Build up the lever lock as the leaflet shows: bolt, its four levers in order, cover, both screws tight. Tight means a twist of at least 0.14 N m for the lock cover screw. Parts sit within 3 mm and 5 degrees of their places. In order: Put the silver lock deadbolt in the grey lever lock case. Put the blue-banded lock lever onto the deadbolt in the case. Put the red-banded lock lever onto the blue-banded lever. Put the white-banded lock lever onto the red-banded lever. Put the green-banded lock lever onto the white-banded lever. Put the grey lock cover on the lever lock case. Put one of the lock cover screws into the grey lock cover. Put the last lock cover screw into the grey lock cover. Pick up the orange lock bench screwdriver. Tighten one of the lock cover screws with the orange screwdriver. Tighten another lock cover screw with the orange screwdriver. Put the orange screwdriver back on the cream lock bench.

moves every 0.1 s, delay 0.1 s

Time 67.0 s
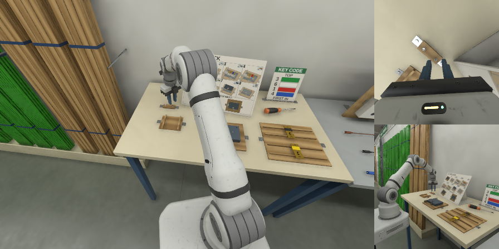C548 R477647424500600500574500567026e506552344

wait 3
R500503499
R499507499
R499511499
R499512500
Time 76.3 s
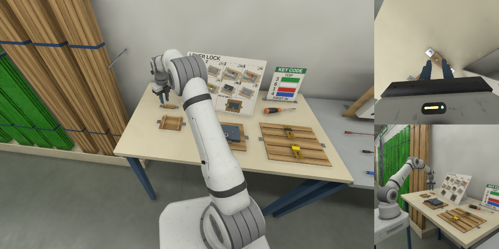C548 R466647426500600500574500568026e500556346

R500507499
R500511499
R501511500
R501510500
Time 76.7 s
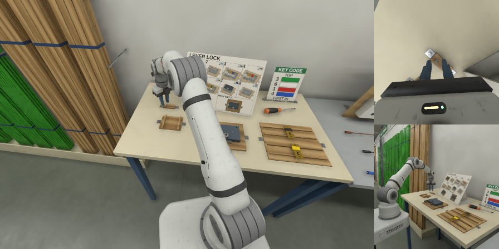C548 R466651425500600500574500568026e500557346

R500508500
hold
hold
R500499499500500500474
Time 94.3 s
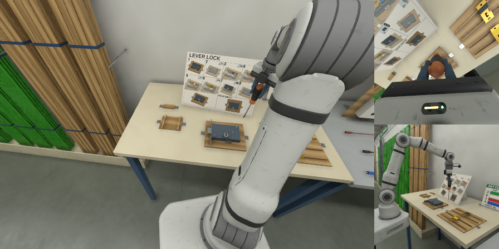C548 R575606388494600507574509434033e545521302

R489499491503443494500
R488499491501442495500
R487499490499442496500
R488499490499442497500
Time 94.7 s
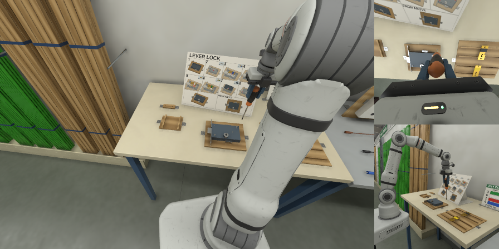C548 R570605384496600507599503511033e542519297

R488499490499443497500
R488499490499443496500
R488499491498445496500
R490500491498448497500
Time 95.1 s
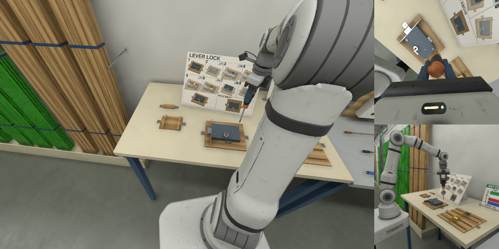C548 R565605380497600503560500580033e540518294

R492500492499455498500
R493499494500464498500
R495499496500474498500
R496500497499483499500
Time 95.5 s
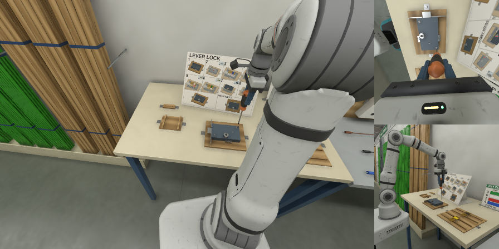C548 R562605377499600501504499600033e538517292

R498502499500491500500
R499503500500496500500
R500502500
hold
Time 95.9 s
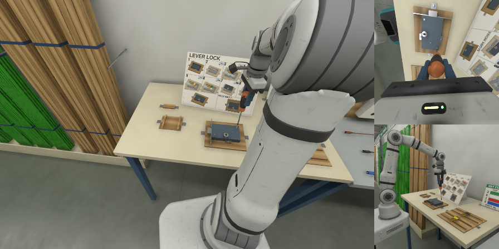C548 R561606376500600500491500600033e538517291

hold
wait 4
R501503500
R501506500
R500506500
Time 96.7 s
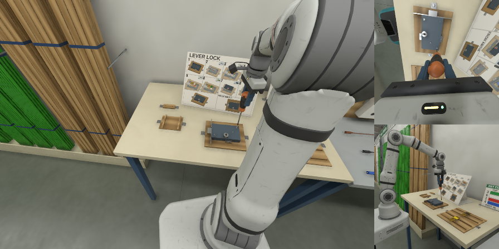C548 R561606376500600500491500600033e538517292

R500505499
R500505499
R500505500500504500500
R500503502500524500500
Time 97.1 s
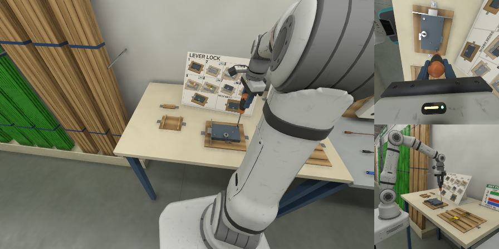C548 R561609376500600500491500600033e538517292

R500503503500542500500
R500502501501534500500
hold
R501502501500503500500
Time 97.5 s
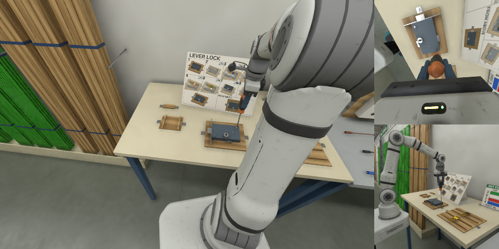C548 R561609377500600500532500595033e539517293

hold
hold
R499502500501521499500
R500502501501543499500
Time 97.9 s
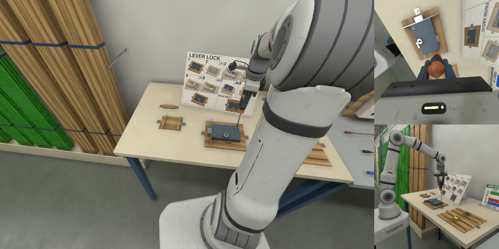C548 R561609377499600499534501594033e539518294

R502502503500553500500
R502502503500554500500
R502502501501554500500
R503502500501554500500
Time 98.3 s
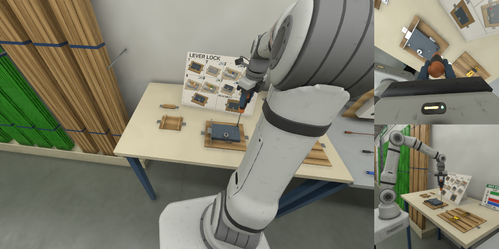C548 R562609378500600500586501552033e539518294

R503502501500554500500
R502502501500554500500
R503502500500554500500
R502502498501553500500
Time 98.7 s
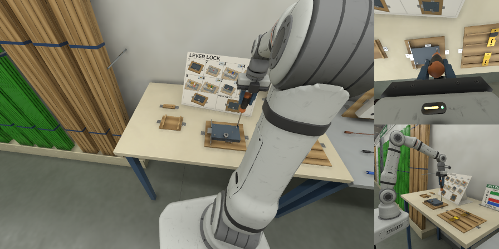C548 R563609378500600500597500477033e539518294

R504502499500554501500
R502502499500554500500
R502502498500554500500
R501502498500550500500
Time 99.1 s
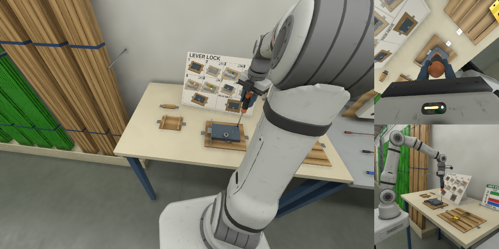C548 R564609378500600500554500416033e539518294

R501502499500533500500
R500501500
R500498500
R500494498501497500500
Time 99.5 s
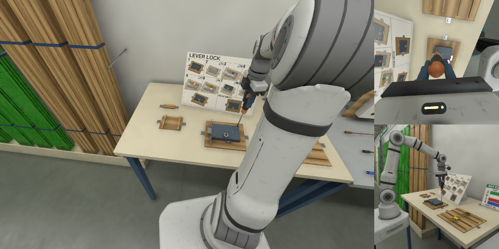C548 R564609377500600500509500400033e539518294

R501493500500478501500
R499495500500457500500
R499500503499446500500
R498500503499444500500
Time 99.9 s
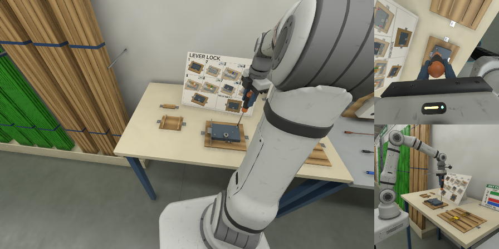C548 R564608377500600500539500408033e539518293

R498499502499444500500
R498500500500444500500
R497500499500444500500
R496500498500443499500
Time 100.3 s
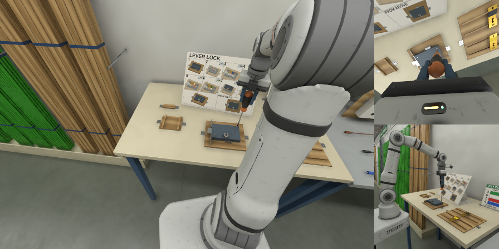C548 R563608378500600500594500465033e539518294

R496499499500443499500
R498499500499444500500
R498500499499444500500
R499500499499444500500
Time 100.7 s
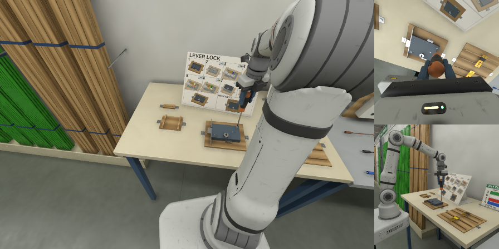C548 R562608378500600500590500544033e539517293

R497499496500444499500
R500499497500444500500
R501500496500443500500
R501500497500447500500
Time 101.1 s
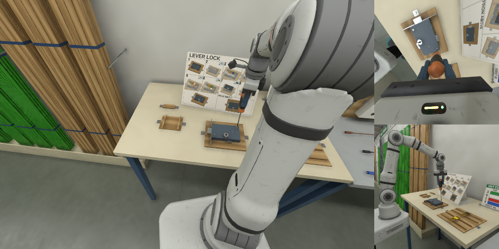C548 R561608377500600500530500595033e538517292

R500502498500466500500
R500504499500489500500
R500505501500509500500
R500504502500523500500
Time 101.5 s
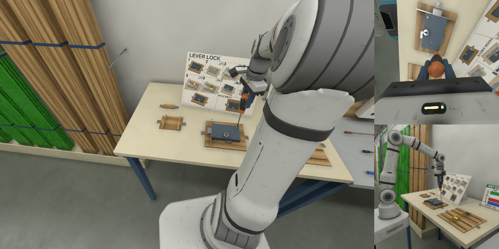C548 R561609376500600500480500598033e538517292

R500502502500539500500
R500502503500551500500
R501502503500557500500
R501502503500559500500
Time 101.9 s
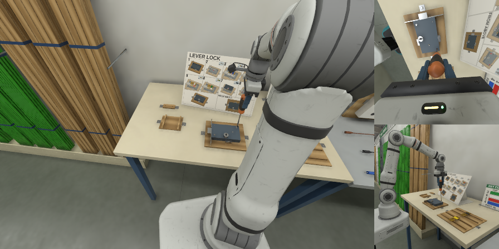C548 R561609377500600500530500595033e539517293

R502502501501559500500
R502502501501559500500
R503502502500559500500
R502502501500559500500
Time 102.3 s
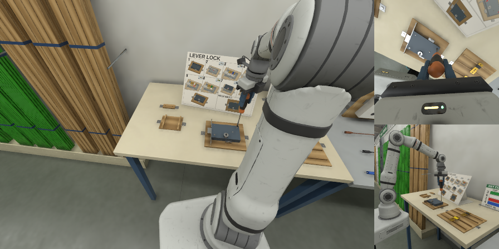C548 R562609378500600501591500541033e539518294

R503502501500559500500
R503502500500559500500
R503502500500559500500
R503502499500559500500
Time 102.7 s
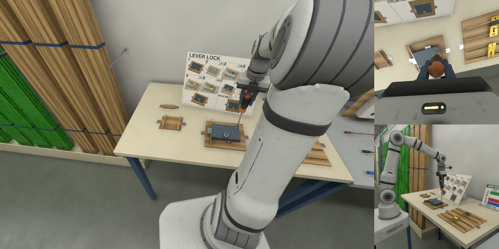C548 R563609378500600500591500459033e539518295

R502502497501559500500
R502502497501559500500
R501502496501559500500
R502502497500559501500
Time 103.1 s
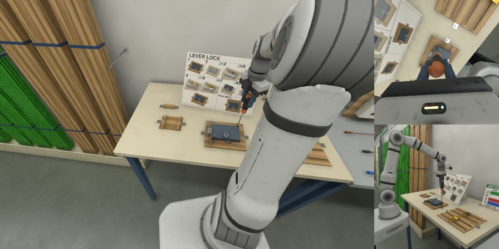C548 R564609377500600500540500409033e539518294

R501502497500559501500
R501502497500559501500
R499502497500559500500
R498502496501559500500
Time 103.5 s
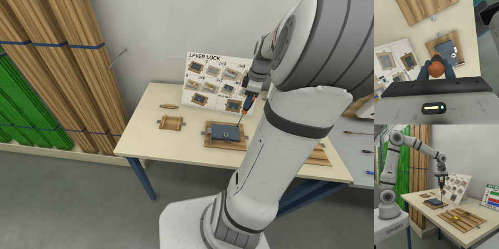C548 R564610376500600500449500414033e539517293

R498502498500559500500
R497502499500556500500
R498502499500536500500
R499502500500514500500
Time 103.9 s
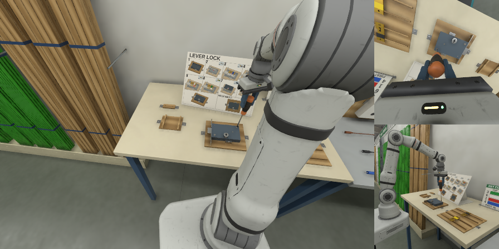C548 R563610375500600500402500479033e539517292

hold
hold
R501498500
R501494500500496500500
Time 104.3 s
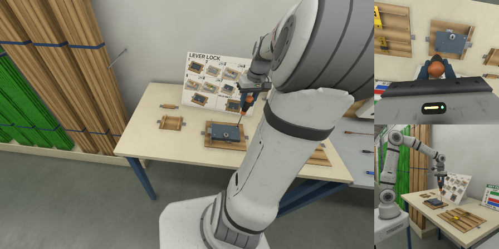C548 R563610375500600500400500491033e539517292

R502493500500476500500
R503495501500454500500
R503500501500442500500
R502501504499440500500
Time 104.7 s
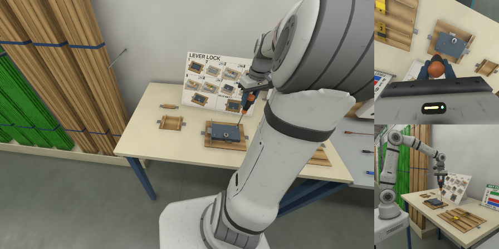C548 R564608376500600500409500459033e539517292

R501500504499440500500
R501499503500439500500
R500500502500439500500
R499499502500439500500
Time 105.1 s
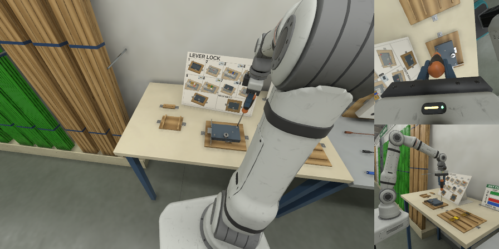C549 R565608377500600500473500404033e539518293

R497500503499439499500
R497500503499440499500
R498500502499440500500
R498499500500439500500
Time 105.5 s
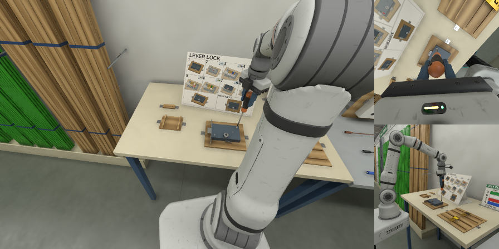C548 R564608378500600500548500412033e539518294

R497499499500439500500
R496499500499439500500
R496500500499439499500
R498500500499439500500
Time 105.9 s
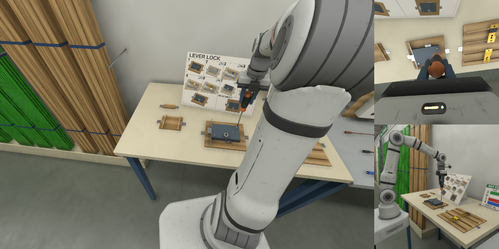C548 R563608378500600500598500480033e539518294

R498499497500439500500
R499499497500440500500
R498500496500440499500
R498500497499439499500
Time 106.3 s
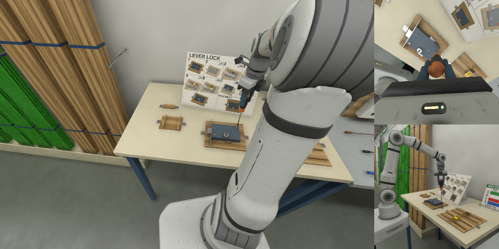C548 R562608377500600500570500571033e538517293

R500500497499439500500
R501500498499443500500
R501502498500464500500
R500504499
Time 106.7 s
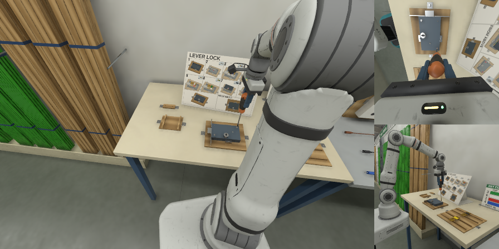C548 R561608376500600500492500600033e538517292

R500505501500508500500
R500504501500523500500
R500502501501539500500
R500502502501552500500
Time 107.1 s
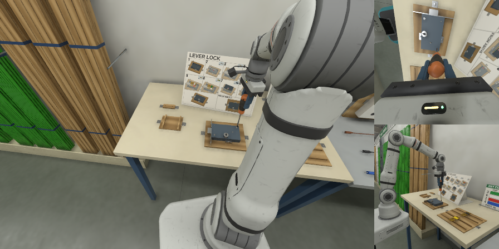C548 R561610376500600500495500600033e538517293

R500502504500558500500
R501502503500559500500
R501502502501559500500
R502502502501559500500
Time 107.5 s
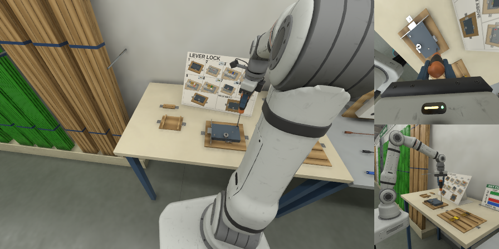C548 R561610377500600500566500575033e539518294

R502502503500559500500
R504502502500559501500
R503502501501559500500
R503502500501559500500
